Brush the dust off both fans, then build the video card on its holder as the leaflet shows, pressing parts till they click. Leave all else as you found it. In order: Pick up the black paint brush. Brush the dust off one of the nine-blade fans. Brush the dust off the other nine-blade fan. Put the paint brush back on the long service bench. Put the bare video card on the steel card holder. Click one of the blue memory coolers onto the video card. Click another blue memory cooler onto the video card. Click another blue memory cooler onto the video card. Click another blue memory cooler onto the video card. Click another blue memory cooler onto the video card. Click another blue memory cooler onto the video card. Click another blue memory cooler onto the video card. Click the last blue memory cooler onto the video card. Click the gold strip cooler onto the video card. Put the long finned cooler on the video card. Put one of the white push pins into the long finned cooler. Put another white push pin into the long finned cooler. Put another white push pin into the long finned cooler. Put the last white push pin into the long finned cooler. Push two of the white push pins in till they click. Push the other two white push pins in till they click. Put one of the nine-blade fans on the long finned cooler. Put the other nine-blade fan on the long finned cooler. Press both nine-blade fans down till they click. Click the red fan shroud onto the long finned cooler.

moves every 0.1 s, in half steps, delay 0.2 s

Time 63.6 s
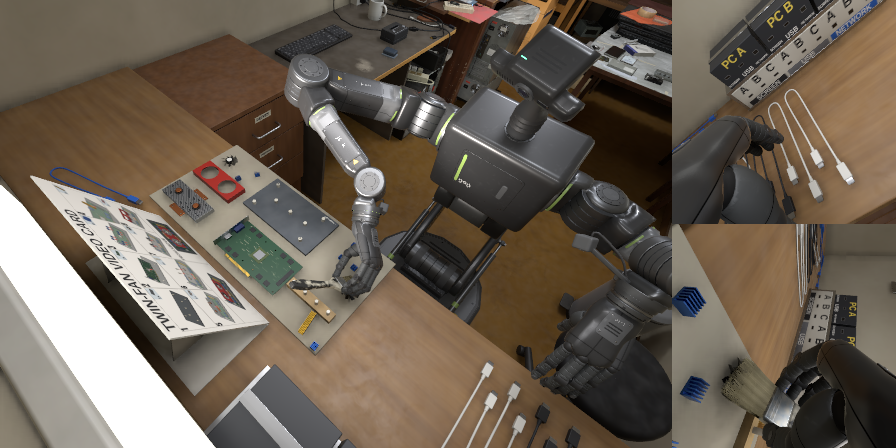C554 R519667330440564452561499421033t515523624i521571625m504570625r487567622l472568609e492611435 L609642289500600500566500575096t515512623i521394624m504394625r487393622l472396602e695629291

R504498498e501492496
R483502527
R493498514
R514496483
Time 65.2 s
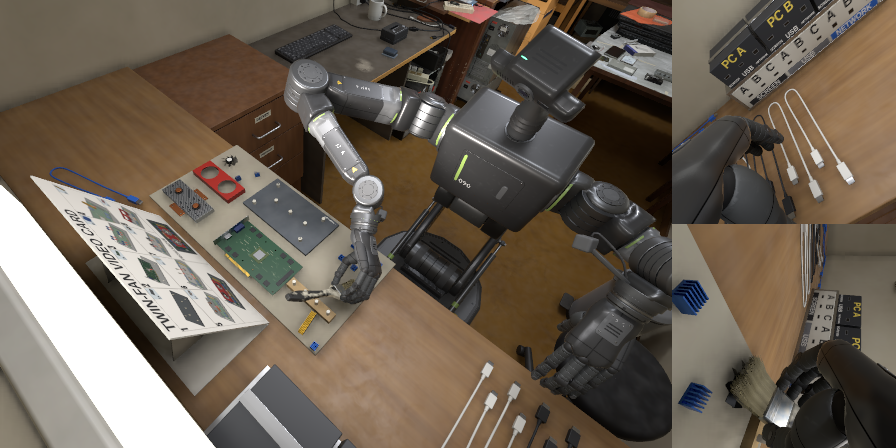C554 R519669327440564452562499421033t515522624i521571625m504570625r488567622l472568609e492612432 L610642289500600500566500575096t515512623i521394624m504394625r487393622l472396602e695629291

R507498493t501531489i499485496
R485502521t501529491
R493498510
R514494483r500498500e503492471
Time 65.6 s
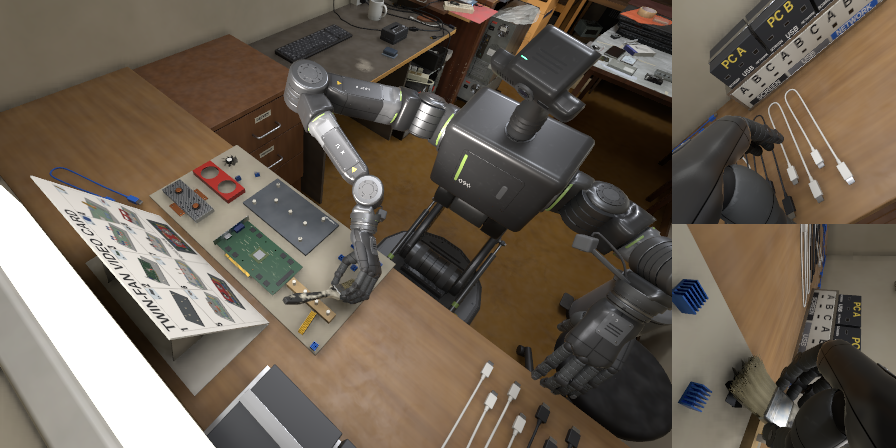C554 R518669328440564452562499421033t515523624i521571625m504570625r488565621l472568609e492613432 L610642289500600500566500575096t515512623i521394624m504394625r487393622l472396602e695629291

R507498493e502490487
R485502521e499502526
R495500511e499506509
R515494481e503500468
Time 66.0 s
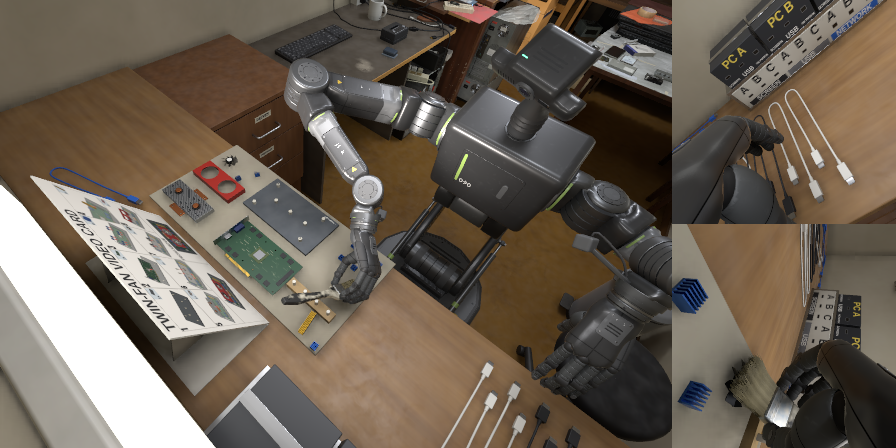C554 R518669328440564452561499421033t515523624i520571625m503570625r488565622l472568609e492612432 L610642289500600500566500575096t515512623i521394624m504394625r487393622l472396602e695628291

R507494493t501531489e503496485
R486502524
R490500518t501531490i500484496
R511494491m501487495
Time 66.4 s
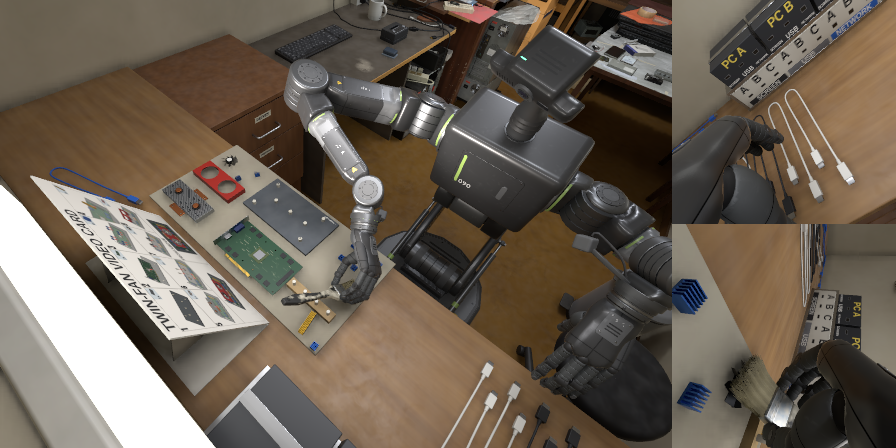C554 R518669328440564452561499421033t515523624i520571625m503570625r488565622l472568609e492612431 L610642289500600500566500575096t515512623i521394624m504394625r487393622l472396602e695629291

R523482491t501533489i500483496
R518470512500502500500
R509464518502508501500
R503468509502516501500
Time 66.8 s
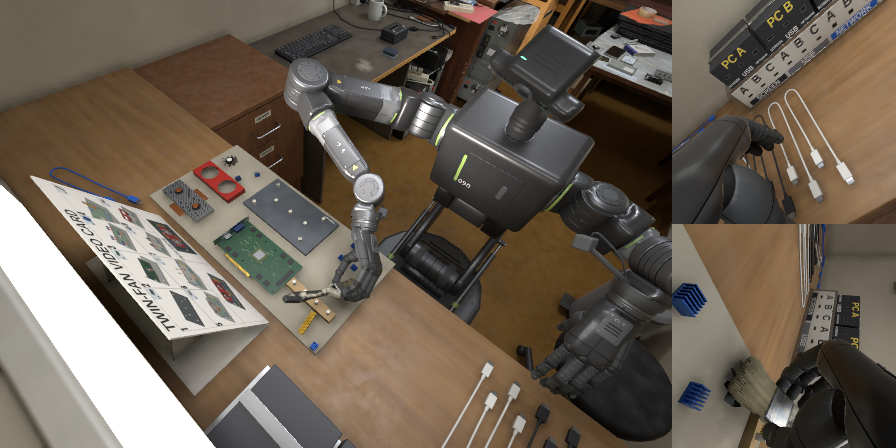C554 R520667328440564452561499421032t515523624i521571625m504570625r488565622l472568609e492612432 L609642289500600500566500575096t515512623i521394624m504394625r487393622l472396602e695629291

R504480498505532503500e513468446
R504490491509548504500
R504496488513560506500t502535488i500482495m501486495r500497499
R504498488514566505500t503539485i500480494m501485494
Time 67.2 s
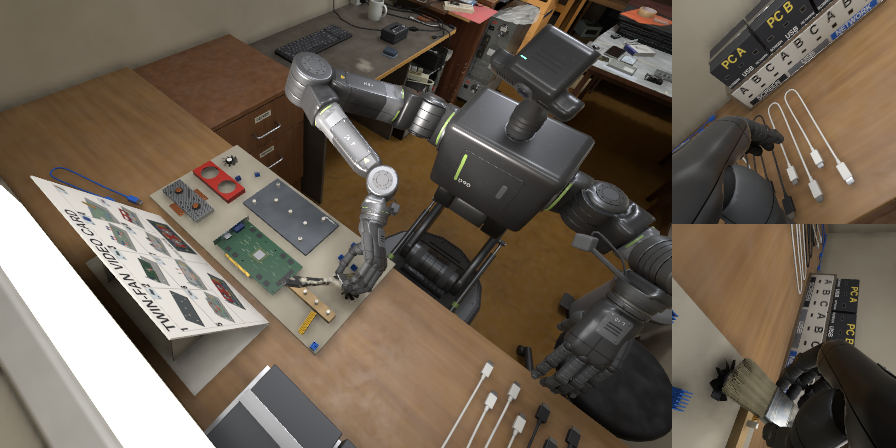C554 R520663330435565461552501415032t515523624i521571625m504570625r488565622l472568609e494607430 L609642289500600500566500575096t515512623i521394624m504394625r487393622l472396602e695629291

R502498489513566502500t503540484i500479494r500496499e549474383
R501498491513564502500e552480397
R500496493512554501500e544490419
R499498494510540500500
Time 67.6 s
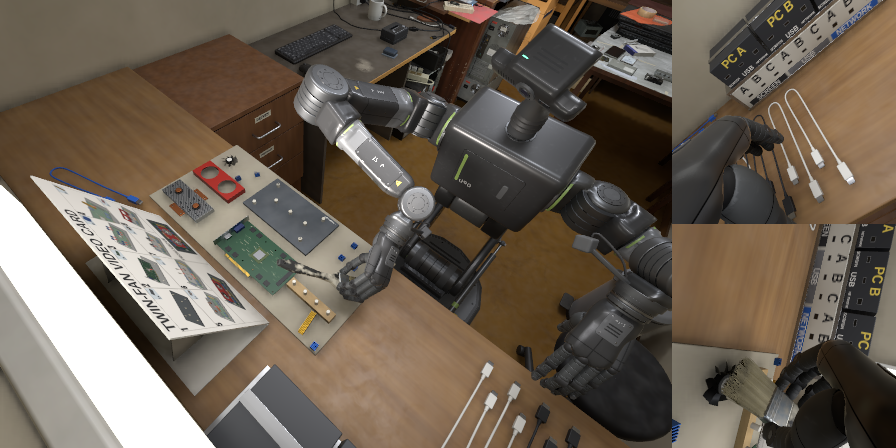C554 R520662329424565502507511401032t515523624i522571625m504570625r487565621l472568609e501601407 L610642289500600500566500575096t515512623i521394624m504394625r487393622l472396602e695628291

R498498496504522501500t502537485i498481494r500497499
Rt501530490i498485496m500487495r500498500
Rt501529491m500488495
hold
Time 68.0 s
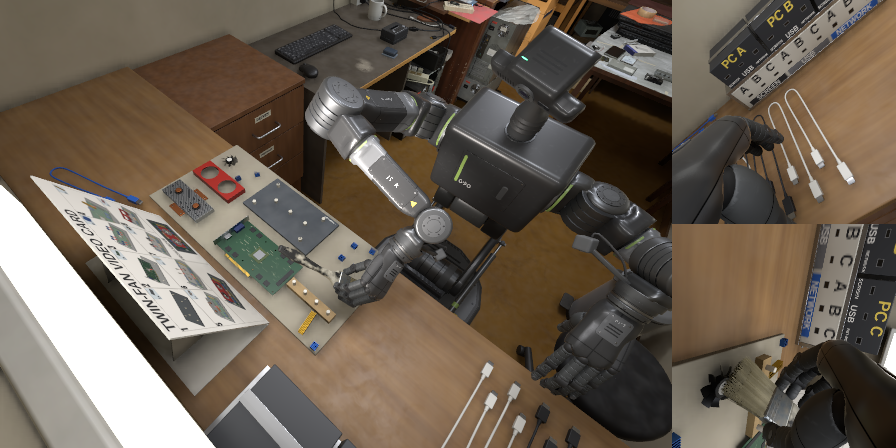C554 R520662328427564524483517403032t515523624i522571625m504570625r487565621l472568609e508600395 L610642289500600500566500575096t515512623i521394624m504394625r487393622l472396602e695629291

R501498503i500485496r501500500
R501504503502498501500
R502516504505496506500
R495528511507494507500
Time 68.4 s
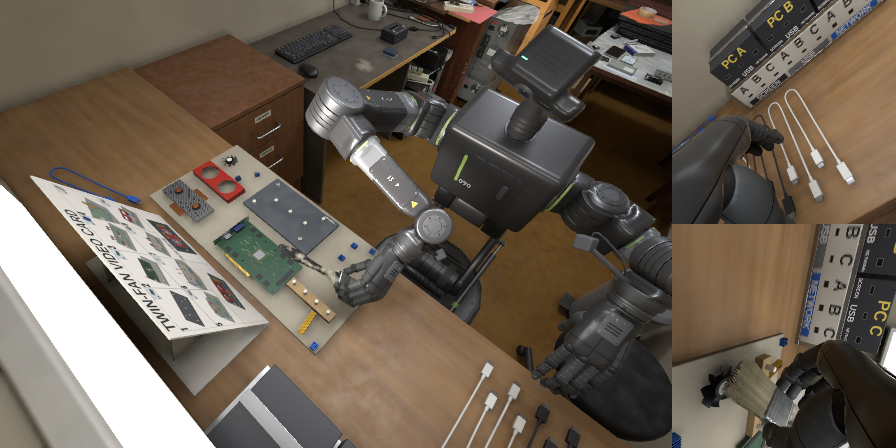C554 R520662328427564524483517403033t515523624i521571625m504570625r487565622l472568609e508600395 L610642289500600500566500575096t515512623i521394624m504394625r487393622l472396602e695629291

R485532521505496506500r500498499
R480526511e491510506
R483514483e504506491
R491504484
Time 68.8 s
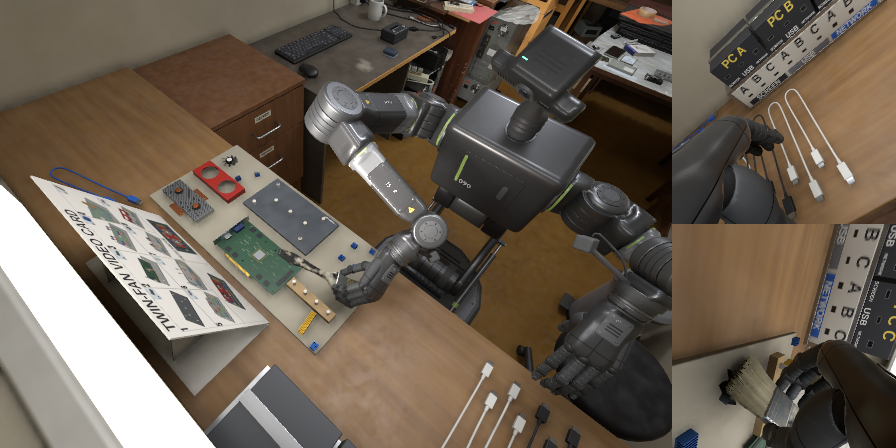C554 R518668330424560524485520403033t515523624i521571625m504570625r487565621l472568609e508602394 L610642289500600500566500575096t515512623i521394624m504394625r487393622l472396602e695629291

R505498521
R507496529t502532490i499485496
R496498492t503534488i499484495m501487495
R493500478t503535487i499482495m501486495
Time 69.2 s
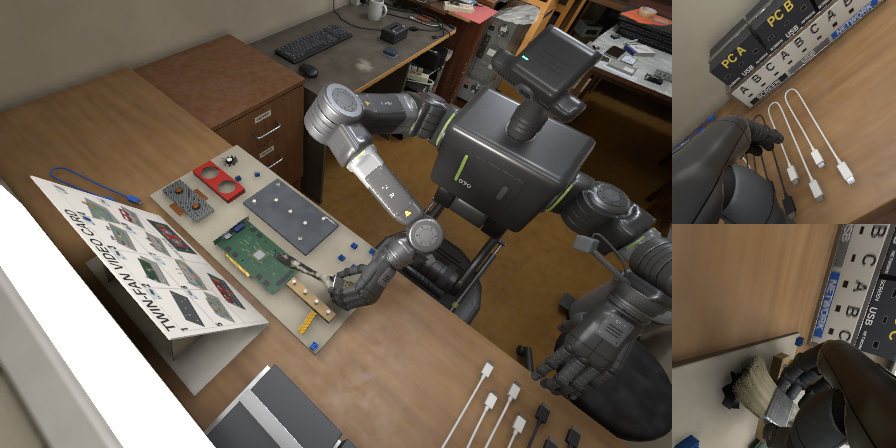C554 R518669330424560524485520403033t515522624i521570625m504570625r487565621l472568609e508603394 L610642288500600500566500575096t515512623i521394624m504394625r487393622l472396602e695629291

R503498514t503537486r501497500
R506496526t504541483i500479494m500485494r501497499
R497498491
R495500479r500497499
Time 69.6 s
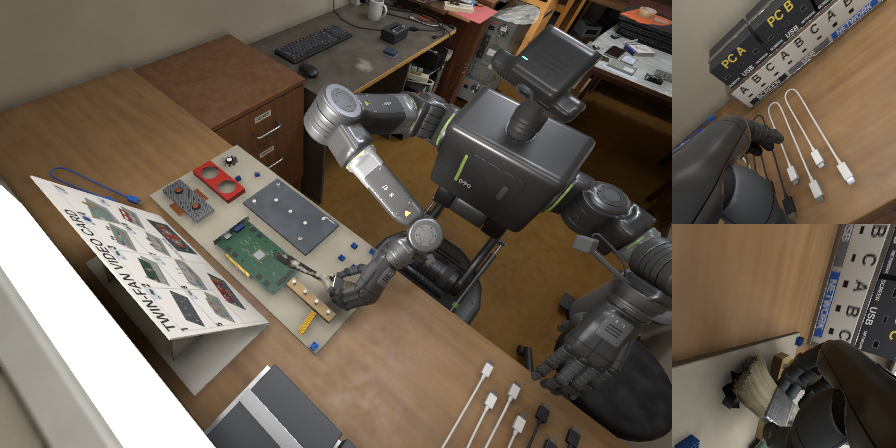C554 R518669331424560524485520403032t515523624i520571625m505570625r487565622l472568609e508603394 L609642288500600500566500575096t515512623i521394624m504394625r487393622l472396602e695629291

R503498514m500484494r500496499e499494504
R505496525
R497498491
R495500479
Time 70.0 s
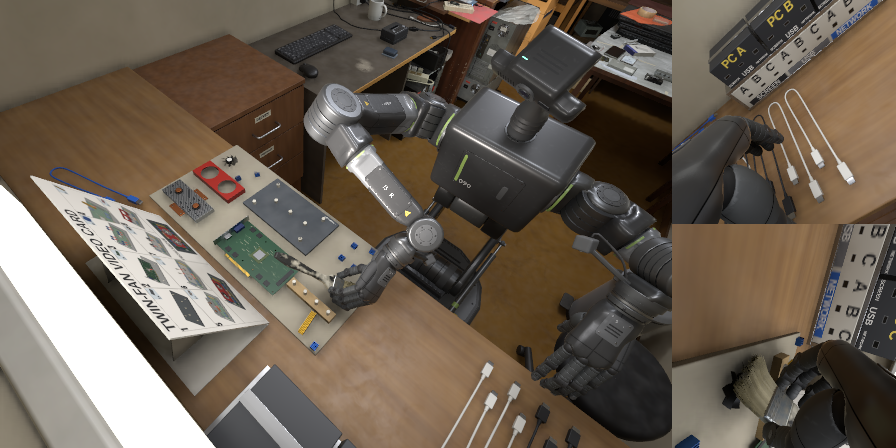C554 R518669330424560524485520403032t515523624i522571625m504570625r487565621l472568609e508603394 L610643288500600500566500575096t515512623i521394624m504394625r487393622l472396602e695629291

R504498515
R505496525
R496498492
R494500481
